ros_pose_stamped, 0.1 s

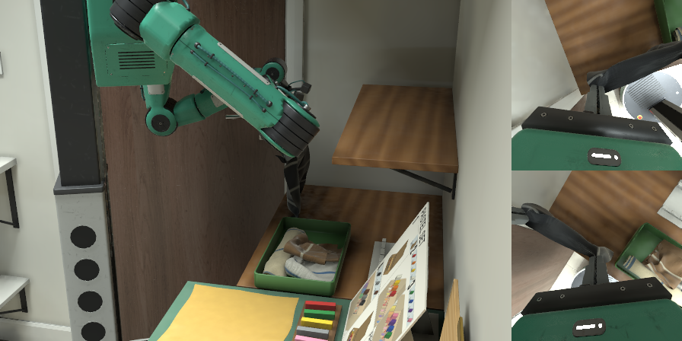R 433 22 998, 37 15 -92, 37 -93 0, 2. L 488 190 994, 29 -9 -95, -77 -62 -17, 3. Base. Camera 113 -1744 1629, 12 93 -35, 99 -13 -1
right_pose: {position: {x: 0.4328, y: 0.0216, z: 0.9982}, orientation: {x: -0.962, y: -0.183, z: -0.198, w: 0.039}}
right_gripper: {position: 0.0022}
left_pose: {position: {x: 0.4879, y: 0.1897, z: 0.9943}, orientation: {x: -0.886, y: 0.436, z: -0.153, w: 0.022}}
left_gripper: {position: 0.0026}
base: {forward: 0.0000, left: 0.0000, turn_left: 0.000}

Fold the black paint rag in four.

right_pose: {position: {x: 0.4438, y: 0.0167, z: 0.9874}, orientation: {x: -0.962, y: -0.183, z: -0.199, w: 0.039}}
right_gripper: {position: 0.0031}
left_pose: {position: {x: 0.5005, y: 0.1850, z: 0.9835}, orientation: {x: -0.886, y: 0.440, z: -0.147, w: 0.017}}
left_gripper: {position: 0.0035}
base: {forward: 0.0000, left: 0.0001, turn_left: 0.000}
